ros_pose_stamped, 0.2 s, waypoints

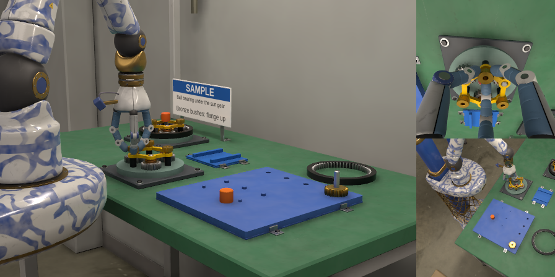R 398 156 896, 0 1 -100, 47 88 1, 20, tips 0 -18 146, 16 8 146, -15 10 146. Base. Camera -350 -1003 1223, 63 74 -22, 76 -65 0
pose: {position: {x: 0.3977, y: 0.1556, z: 0.8956}, orientation: {x: -0.241, y: -0.970, z: -0.005, w: 0.002}}
gripper: {position: 0.0198}
thumb: {thumb_x: 0.0000, thumb_y: -0.0176, thumb_z: 0.1462}
index: {index_x: 0.0157, index_y: 0.0080, index_z: 0.1461}
middle: {middle_x: -0.0154, middle_y: 0.0103, middle_z: 0.1460}
base: {forward: 0.0000, left: 0.0000, turn_left: 0.000}

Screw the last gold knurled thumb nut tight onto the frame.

pose: {position: {x: 0.3984, y: 0.1551, z: 0.8961}, orientation: {x: -0.477, y: -0.879, z: -0.005, w: 0.000}}
gripper: {position: 0.0052}
thumb: {thumb_x: 0.0000, thumb_y: -0.0022, thumb_z: 0.1386}
index: {index_x: -0.0039, index_y: -0.0005, index_z: 0.1346}
middle: {middle_x: 0.0015, middle_y: -0.0047, middle_z: 0.1340}
base: {forward: 0.0000, left: 0.0001, turn_left: 0.000}
